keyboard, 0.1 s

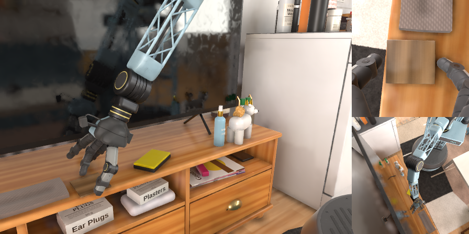R -235 367 637, -40 86 -32, -60 1 80, 99, tips 0 -63 176, 30 124 157, 0 60 178, -30 125 157. Camera 391, 0 29 96, 100 0 0

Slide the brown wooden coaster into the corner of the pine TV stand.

> x8 thumb 0 5 0 middle 0 -4 0
